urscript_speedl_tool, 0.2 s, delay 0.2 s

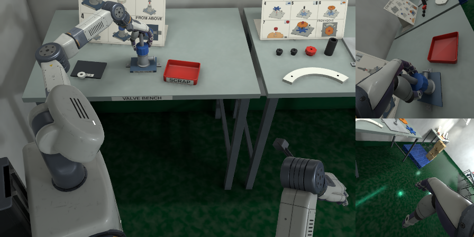R 348 809 456, 0 100 0, 93 0 36, 96, tips 15 -12 123, 21 106 124, 4 106 125, -13 107 122, -28 104 102. L -157 933 1286, -1 100 0, -85 -1 -53, 46, tips 13 -16 124, 24 -77 125, 6 -78 125, -10 -40 62, -21 -40 56. Base. Camera 1046, 0 74 67, 100 0 0

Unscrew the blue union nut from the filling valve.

speedl(in_tool([0.000, 0.000, 0.000, 0.00, 0.00, 0.00]), a=5) # right
rq_move(0) # right
set_thumb([0.000, 0.000, 0.000]) # right
set_index([0.000, 0.000, 0.000]) # right
set_middle([0.000, 0.000, 0.000]) # right
set_ring([0.000, 0.000, 0.000]) # right
set_little([0.000, 0.000, 0.000]) # right
speedl(in_tool([-0.004, -0.001, 0.003, -0.02, 0.03, -1.72]), a=5) # left
rq_move(170) # left
set_thumb([-0.004, 0.039, 0.011]) # left
set_index([0.005, -0.020, 0.005]) # left
set_middle([0.000, -0.020, 0.007]) # left
set_ring([0.000, 0.000, -0.006]) # left
set_little([-0.004, -0.001, -0.006]) # left
set_base([0.000, 0.000, 0.00])
